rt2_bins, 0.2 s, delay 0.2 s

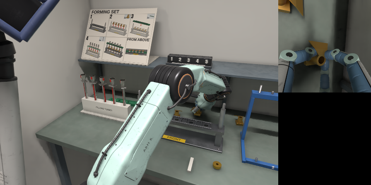R 693 -134 44, 55 37 -75, 81 -44 38, 11, tips 0 -20 146, 4 5 144, -12 8 143. Base. Camera -239 -214 558, 83 37 -42, 40 -92 -3

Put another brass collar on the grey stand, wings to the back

0 129 128 128 128 128 128 255 128 130 127 127 127 128 129 127 128 128 128 128
